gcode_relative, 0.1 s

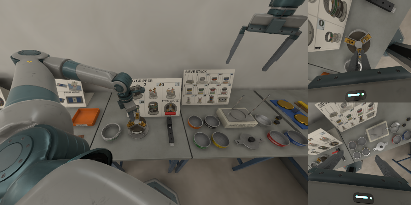R 703 -95 473, 0 0 -100, 0 -100 0, 128. L 376 340 163, 0 0 -100, -49 -87 0, 12. Base. Camera 125 43 682, 60 34 -72, 49 -87 0

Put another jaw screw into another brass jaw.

T2 G91 G1 X0.5 Y0.1 Z-0.3 A0.0 B0.0 C0.0 S0.0
